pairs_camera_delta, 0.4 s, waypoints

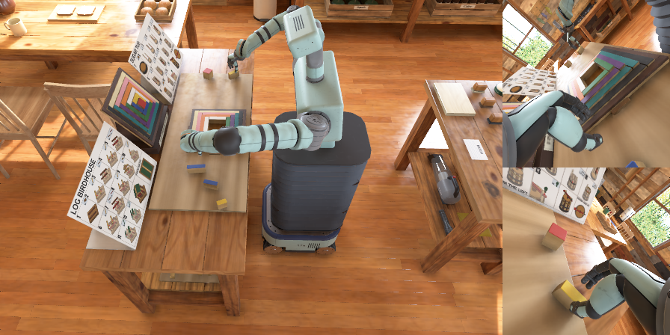R -96 -531 1870, 1 60 80, -55 -66 50, 34, tips 13 16 104, 17 63 106, 4 63 105. L -221 -79 1518, 1 57 82, 6 82 -57, 34, tips 13 -16 104, 18 -63 105, 4 -63 105. Base. Camera 2048, -1 -60 -80

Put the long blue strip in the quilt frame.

R: position x=-1 y=+0 z=+0 rotation rx=+0.0 ry=+0.0 rz=-0.2 grip=-1 thumb thumb_x=+0 thumb_y=+0 thumb_z=+0 index index_x=+0 index_y=+0 index_z=+0 middle middle_x=+0 middle_y=+1 middle_z=+0 | L: position x=-18 y=+61 z=-29 rotation rx=-1.4 ry=-0.5 rz=-1.3 grip=+1 thumb thumb_x=+0 thumb_y=+1 thumb_z=+0 index index_x=+0 index_y=+0 index_z=+0 middle middle_x=+0 middle_y=+0 middle_z=+0 | base forward=-1 left=+0 turn_left=+0.0
